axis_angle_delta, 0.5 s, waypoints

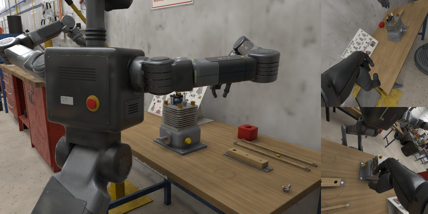R 431 -309 1004, 0 1 -100, -61 79 0, 14, tips 15 26 125, 16 67 125, 6 44 74, -10 40 66, -21 39 59. L 413 361 1113, 0 0 -100, -50 87 1, 12, tips 17 -28 106, 17 -67 108, 6 -43 74, -10 -40 66, -21 -39 59. Base. Camera -688 -572 1233, 87 42 -24, 43 -90 -1

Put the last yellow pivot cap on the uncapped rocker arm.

right position: 0.1 -7.6 -5.3; rotation: 0.00 0.00 1.00 35.4; gripper: 1.4; thumb: 0.0 0.0 0.0; index: 0.0 0.0 0.0; middle: 0.0 0.0 0.0; ring: 0.0 0.0 0.0; little: 0.1 0.0 0.0
left position: 0.0 0.0 0.0; gripper: 1.2; thumb: 0.0 0.0 0.0; index: 0.0 0.1 0.0; middle: 0.0 0.0 0.0; ring: 0.0 0.0 -0.1; little: 0.0 0.0 0.0
base: 0.0 0.0 0.0
